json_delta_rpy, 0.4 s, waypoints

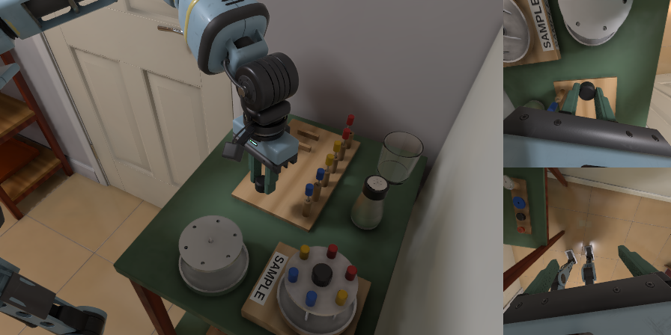R 360 -166 765, 0 0 -100, 0 -100 0, 110. L 533 233 958, -1 -4 -100, -73 68 -2, 28. Base. Camera 564 -220 1474, -8 68 -73, 99 10 -1

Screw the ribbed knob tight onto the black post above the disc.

{"right": {"position": {"x": -0.2, "y": -0.1, "z": 0.1}}, "left": {"position": {"x": -80.1, "y": -112.3, "z": 38.2}, "rotation": {"roll": 2.2, "pitch": -0.2, "yaw": 6.3}, "grip": 0.00}, "base": {"forward": 0.0, "left": -0.1, "turn_left": 0.0}}
